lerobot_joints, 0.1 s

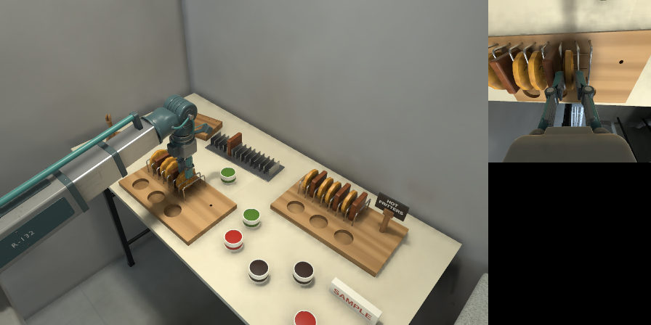R joints -4 97 98 98 3 -97 3, 698 57 876, 0 6 -100, 2 -100 -6, 20. Torso joints 531. Base. Camera 224 -673 1636, 54 54 -65, 70 -71 0
{"j1.pos": -3.8, "j2.pos": 97.3, "j3.pos": 97.5, "j4.pos": 97.5, "j5.pos": 3.4, "j6.pos": -97.1, "j7.pos": 3.2, "grip.pos": 21, "t1.pos": 530.7, "forward.pos": 0.0, "left.pos": 0.0, "turn_left.pos": 0.0}

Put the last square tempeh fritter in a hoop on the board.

{"j1.pos": -3.8, "j2.pos": 100.6, "j3.pos": 104.0, "j4.pos": 104.0, "j5.pos": 3.5, "j6.pos": -100.4, "j7.pos": 3.5, "grip.pos": 21, "t1.pos": 530.8, "forward.pos": -0.2, "left.pos": 0.0, "turn_left.pos": 0.0}
